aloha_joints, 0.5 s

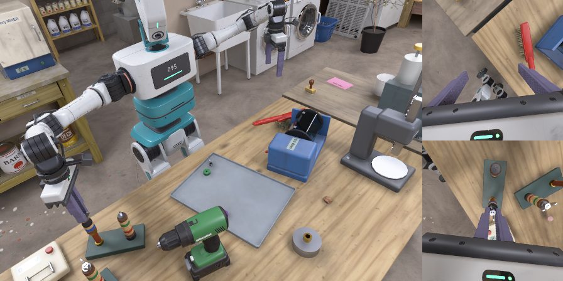R joints 97 75 -74 67 -98 112 -60, 421 -599 177, 0 0 -100, 78 -63 0, 14. L joints 121 72 -94 102 106 -113 89, 387 398 230, 0 0 -100, 83 -56 0, 128. Torso joints 382. Base. Camera 1075 -649 832, -58 51 -64, 71 70 -9
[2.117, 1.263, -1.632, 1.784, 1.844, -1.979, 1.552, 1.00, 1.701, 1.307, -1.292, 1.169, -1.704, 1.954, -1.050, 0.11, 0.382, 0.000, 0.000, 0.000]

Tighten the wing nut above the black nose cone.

[2.117, 1.263, -1.632, 1.784, 1.844, -1.979, 1.552, 1.00, 1.679, 1.305, -1.262, 1.170, -1.714, 1.960, -0.470, 0.07, 0.382, 0.000, 0.000, 0.000]
